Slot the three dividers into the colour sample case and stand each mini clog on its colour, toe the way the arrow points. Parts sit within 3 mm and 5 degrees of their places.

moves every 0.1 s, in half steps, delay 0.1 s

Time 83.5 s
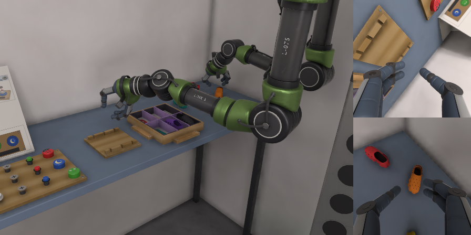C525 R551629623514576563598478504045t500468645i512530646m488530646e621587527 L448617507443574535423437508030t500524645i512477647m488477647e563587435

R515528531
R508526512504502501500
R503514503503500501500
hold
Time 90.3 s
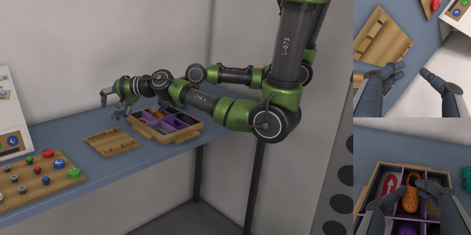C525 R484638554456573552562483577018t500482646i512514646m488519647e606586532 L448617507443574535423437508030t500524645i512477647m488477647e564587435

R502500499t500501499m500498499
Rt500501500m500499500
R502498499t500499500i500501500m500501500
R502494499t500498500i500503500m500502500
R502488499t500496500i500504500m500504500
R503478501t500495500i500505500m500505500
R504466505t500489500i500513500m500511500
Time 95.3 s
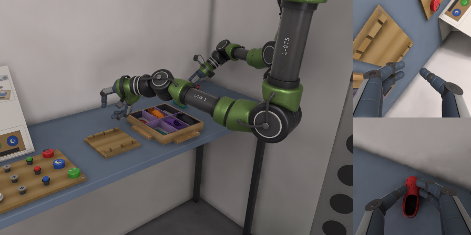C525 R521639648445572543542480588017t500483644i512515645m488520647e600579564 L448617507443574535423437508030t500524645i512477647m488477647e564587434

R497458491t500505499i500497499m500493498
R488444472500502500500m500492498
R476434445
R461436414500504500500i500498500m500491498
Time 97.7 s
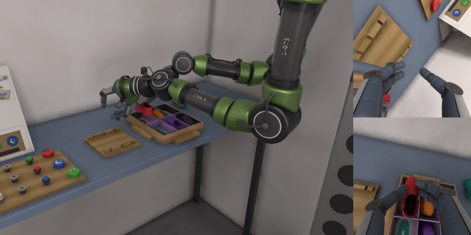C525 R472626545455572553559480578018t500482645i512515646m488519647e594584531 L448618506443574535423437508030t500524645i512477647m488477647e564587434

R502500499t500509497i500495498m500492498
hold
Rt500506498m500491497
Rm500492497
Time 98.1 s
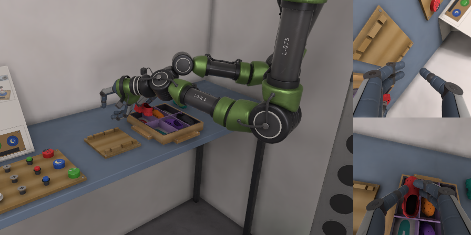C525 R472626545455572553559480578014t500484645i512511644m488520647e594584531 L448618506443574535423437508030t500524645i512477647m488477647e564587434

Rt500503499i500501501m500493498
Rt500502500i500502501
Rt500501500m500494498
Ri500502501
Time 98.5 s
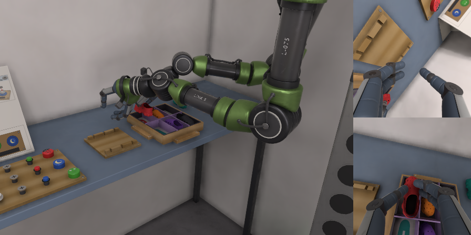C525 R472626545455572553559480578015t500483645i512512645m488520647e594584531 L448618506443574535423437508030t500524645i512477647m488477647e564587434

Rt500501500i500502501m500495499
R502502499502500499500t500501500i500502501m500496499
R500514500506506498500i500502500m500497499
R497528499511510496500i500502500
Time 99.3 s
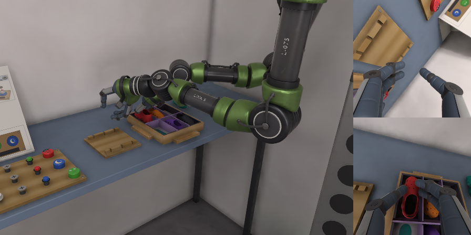C525 R471635545459570558562475574018t500482645i512515646m488519647e591583530 L448618506443574535422437508030t500524645i512477647m488477647e564587434

R502524499t500508498i500495499m500493498
R502514499t500510496i500494498m500491497
R502506499t500507498i500496499m500492498
Rt500504499i500499500m500493498
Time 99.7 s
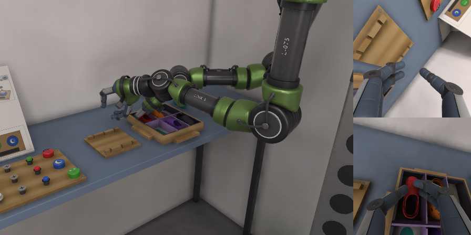C525 R471638545459570559562475574013t500485645i512510645m488520647e591583530 L448617506443574535423437508030t500524645i512477647m488477647e564587434

Rt500502500i500502501m500493499
Rt500501500i500503501m500494499
Rt500501500i500503501m500495499
Rt500501500i500503501
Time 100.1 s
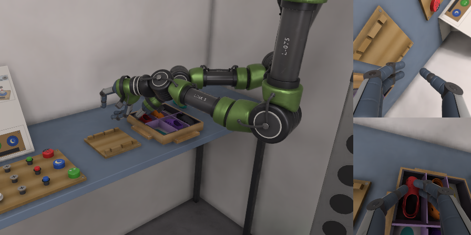C525 R471638545459570559562475574016t500483646i512512646m488520647e591583530 L448617506443574535423437508030t500524645i512477647m488477647e564587434

Ri500501500m500498499 Lt500508500i500492500m500492500
R503504501t500501500i500498500m500499500
R503502501t500499499i500500499m500502500
R503500501t500497500i500502500m500503500
R503494501t500496500i500504500m500504500
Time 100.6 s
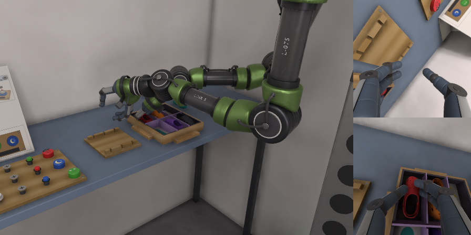C525 R471638545459570558562475574017t500483645i512512645m488521647e591583530 L448618506443574535423437508045t500532645i512470647m488470647e564587435

R503484501t500491500i500510500m500507499
R503472503t500483500i500515501m500510500 L504498501
R506458506t500483500i500513501m500507500 L507498502502496499500
R516456522t500492500i500509501m500503500 L516500509508490493500
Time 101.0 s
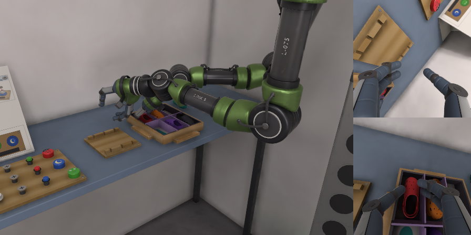C525 R471635546459570558562475574039t500470645i512524646m488530647e592584530 L448618507443574535422437507046t500532645i512469647m488469647e564587434

R528462547498502501500t500501500 L531504521516480486500
R545474577496502501500t500503500 L548506534527468480500
R559486604496504501500 L563508545534456475500
R569494622497504503500 L574508552540448471500
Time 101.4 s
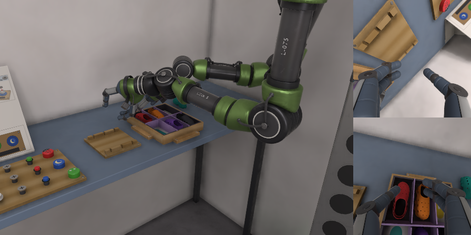C525 R476629554459571558563476574046t500468645i512530647m488531647e598585532 L454619510445575536417444491046t500532645i512469647m488469647e563587434

R574498629497504503500 L580510556544444467500
R575500632497504503500 L582510558547444464500
R575500632497504503500 L582512558547444464500
R575496632497506503500 L582512556549444464500
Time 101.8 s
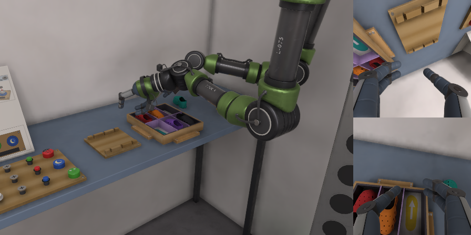C525 R488629576459571557565479573045t500468645i512530647m488531647e607586534 L467620520447576538418468452046t500532645i512469647m488469647e561587438

R574488631497506503500 L582512556549444465500
R574480631496506501500 L581512554549444464500
R575476632496504501500 L582512556549446464500
R575472632496504501500 L582512556548446462500
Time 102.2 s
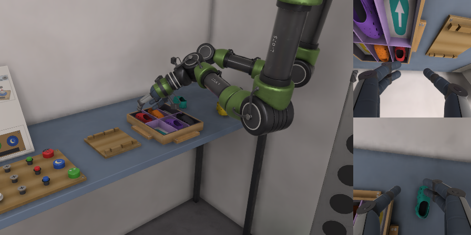C525 R501627599459572556567482572045t500468645i512530647m488531647e609587536 L481623530449575543437502423046t500532645i512469647m488469647e559587443

R575472632497504503500 L582512556550446461500
R574472631497506503500 L581512554549446459500
R574472631497506503500 L581512554547448460500
R574472629496506501500 L581510554547448458500
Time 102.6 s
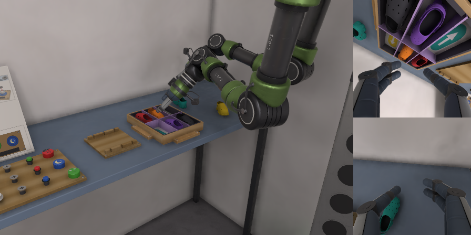C525 R514623622459573555569485571045t500468645i512530647m488531647e607586542 L495625540451572549468538413046t500532645i512469647m488469647e558586448

R570472626496504501500 L579508555544448457500
R564474613496504501500 L579502555543448453500
R555478593496504501500 L580498556539448450500
R539484567 L579496555535446449500
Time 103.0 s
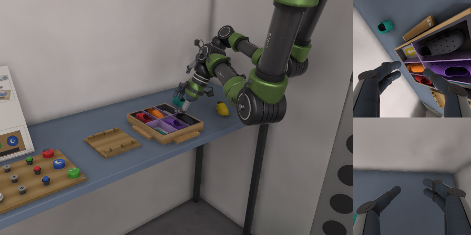C525 R525619643459574554571488570045t500468645i512530647m488531647e605584553 L509626550453571553507563422046t500532645i512469647m488469647e558585452

R524490538 L580496556530446447500
R512494517 L579498555523444445500
R506496504 L580500556518442443500
L580504556511440441500
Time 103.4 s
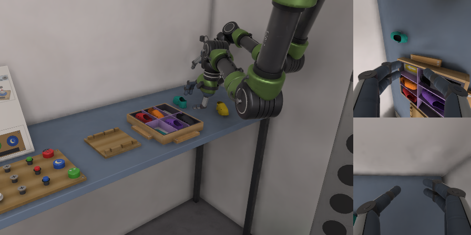C525 R529618650460574554571489569045t500468645i512530647m488531647e604583556 L522626560459576551550565443046t500532645i512469647m488469647e557584460

L578506557502438440500
R499498498 L576508558493436439500
L577510560484432438500
L576510558475430441500
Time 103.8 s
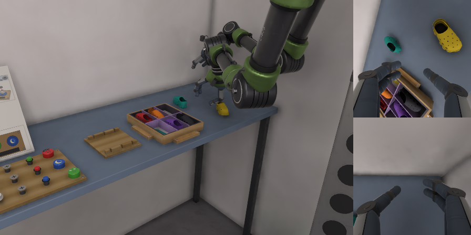C525 R529617651460574554571488569045t500468645i512530647m488531647e604583556 L536628570471588537586541470046t500532645i512469647m488469647e555579472

L573510557467430444500
L567506550464436451500
L555504542465444462500
L540508528473460473500
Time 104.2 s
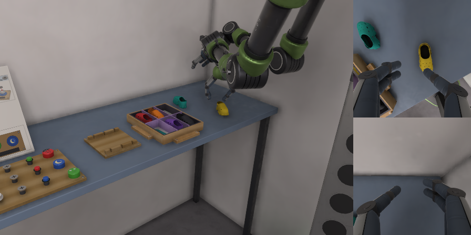C525 R529618651460574554571488569045t500468645i512530647m488531647e604583556 L549630579491599511600509503046t500532645i512469647m488469647e552569489

L525522517483474483500
L513526506
hold
L501506497
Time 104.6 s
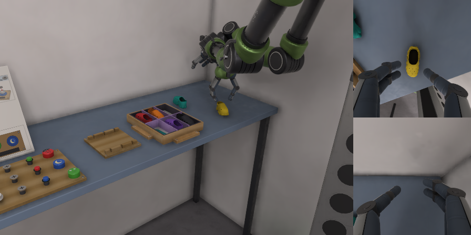C525 R529618651460574554571488569045t500468645i512530647m488531647e604583556 L553634582500600500598500518046t500532645i512469647m488469647e552565495

L501502497500500500500
hold
hold
hold
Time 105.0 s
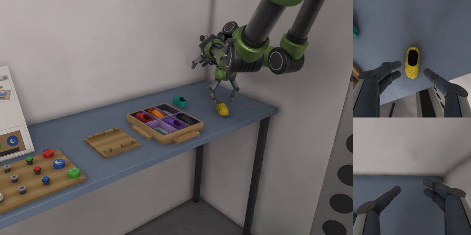C525 R529618651460574554571488569045t500468645i512530647m488531647e604583556 L553634582500600500598500518046t500532645i512469647m488469647e552564495

hold
hold
hold
R501496496 L499498496
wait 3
L501514496500498500500t500496501i500505500m500505500
L501528496500496500500t500496500
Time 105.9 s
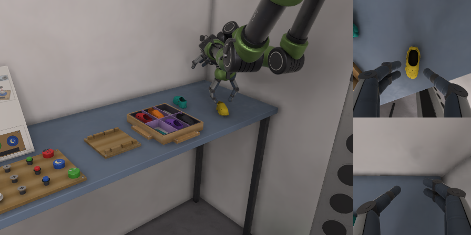C525 R529617650460574554571488569045t500468645i512530647m488531647e604583556 L553634582500600500598500518046t500532645i512469647m488469647e551565495

L501532496t500495500i500505500m500505500
L501524497t500498500i500502500m500502500
L501512497t500493499i500505499m500505499
Lt500498499i500502499m500502499
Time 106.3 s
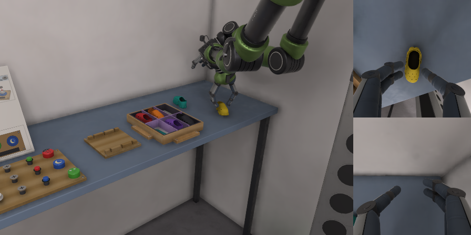C525 R529617650460574554571488569045t500468645i512530647m488531647e604583556 L553639582500600499598500520036t500527645i512475647m488475647e551564496

Lt500492498i500507499m500507499
Lt500501501i500499501m500499501
hold
hold
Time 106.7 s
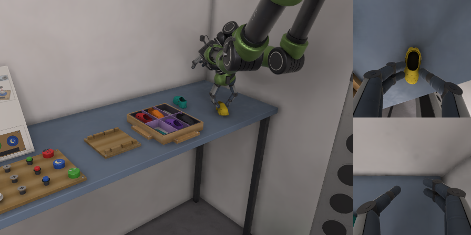C525 R529617650460574554571488569045t500468645i512530647m488531647e604583556 L553640582500600500598500520028t500523645i512478646m488478646e551564496

L499500498t500496500i500505500m500505500
hold
Lt500495500i500506500m500506500
Lt500498499i500502499m500502499
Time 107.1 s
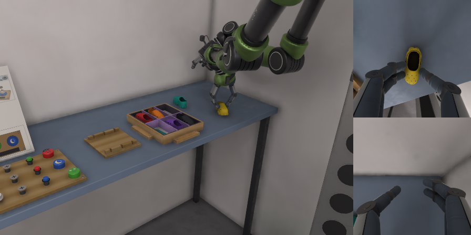C525 R529617650460574554571488569045t500468645i512530647m488531647e604583556 L553640582500600500598500520024t500522646i512480647m488480647e551564496

L501492497t500495498i500503498m500503498
L501484496
L499466496504502501500t500493498i500505499m500505499
L495450493507508502500i500506499
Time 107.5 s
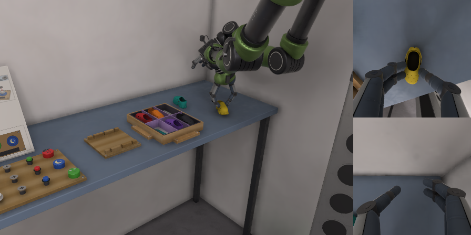C525 R529617650460574554571488569045t500468645i512530647m488531647e604583556 L553638582500600500598500520023t500520645i512480646m488481646e551565495

L486438490517522507500t500493498i500507499m500506499
L476432485527536511500t500492498i500508498m500507498
L461430480539552520500
L451430475546564528500t500490497i500508497m500507498
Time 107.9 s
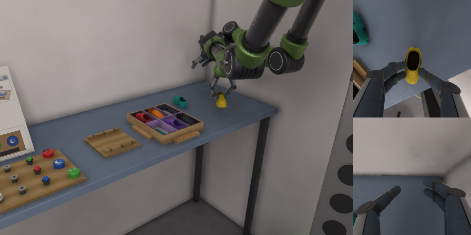C525 R529617650460574554571488569045t500468645i512530647m488531647e604583556 L549627581496599515600504502019t500519645i512482647m488483646e552570487

L444448473546572534500t500491497i500509497m500507498
L444468473544574540500t500504502i500497501m500497501
L443486476537572544500i500495502
L450496480528560543500
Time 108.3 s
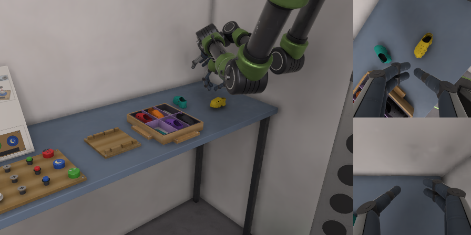C525 R529617650460574554571488569045t500468645i512530647m488531647e604583556 L539620578487589544589530465013t500515644i512485646m488485646e552577476

L469498485516538528500m500498501
hold
hold
hold
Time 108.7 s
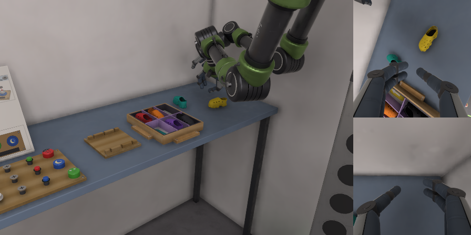C525 R529617650460574554571488569045t500468645i512530647m488531647e604583556 L535620576485584553577543454017t500517645i512484646m488483647e552579472

hold
L498500501502498499500t500506500i500494500m500495500
L491504505501492497500t500514500i500486500m500486500
L473512520503480490500t500513500
L455522535505468485500
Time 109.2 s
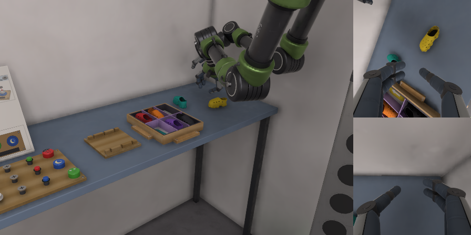C525 R529617650460574554571488569045t500468645i512530647m488531647e604583556 L533621578484584553580542457038t500528645i512473646m488473647e552578473

L435532555509452478500
L420540567513442472500
L412536574515436471500
L411528572515436471500
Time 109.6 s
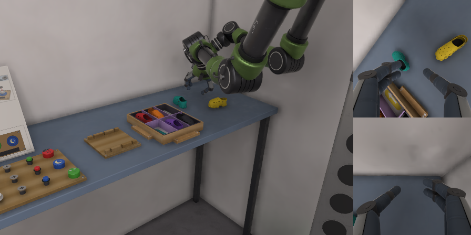C525 R529617650460574554571488569045t500468645i512530647m488531647e604583556 L521627589480583552594531487045t500532645i512470646m488469647e546573481

L424516561515444476500
L441510549514454480500
L462518531510470488500
L478526516506482494500
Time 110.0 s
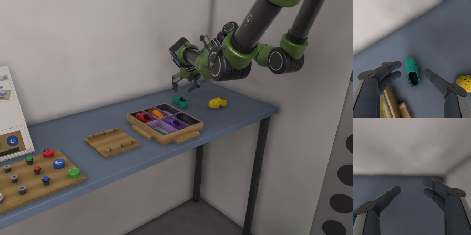C525 R529617650460574554571488569045t500468645i512530647m488531647e604583556 L509630598476582552597518517045t500532645i512470646m488469647e540567488

L491524505503492497500
hold
hold
hold
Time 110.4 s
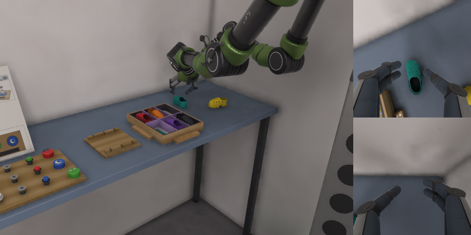C525 R529617650460574554571488569045t500468645i512530647m488531647e604583556 L508633599475582552597517520045t500532645i512470646m488469647e539566489

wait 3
L501514497500498500500t500495500i500504500m500505500
L502530499500494500500
L502534499t500495500i500504500m500505500
L502526499t500496500i500504500m500505500
